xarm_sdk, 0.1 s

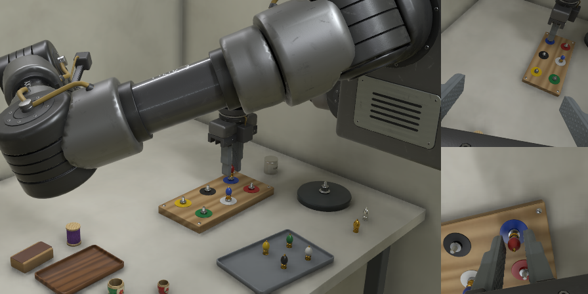R 580 -150 51, 0 0 -100, -3 -100 0, 22. L 589 199 243, 28 -74 -61, -96 -26 -11, 110. Base. Camera -351 988 771, 59 -69 -42, -75 -66 3
right.set_servo_cartesian([579.6, -150.4, 50.8, 179.9, 0.0, -1.6])
right.set_gripper_position(171)
left.set_servo_cartesian([589.0, 198.5, 242.7, -169.5, -51.7, -82.8])
left.set_gripper_position(850)
base.move(0.0, 0.0, 0.0)

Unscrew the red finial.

right.set_servo_cartesian([579.7, -150.3, 49.6, 179.9, 0.0, -4.1])
right.set_gripper_position(209)
left.set_servo_cartesian([589.5, 198.4, 242.2, -169.5, -51.7, -82.8])
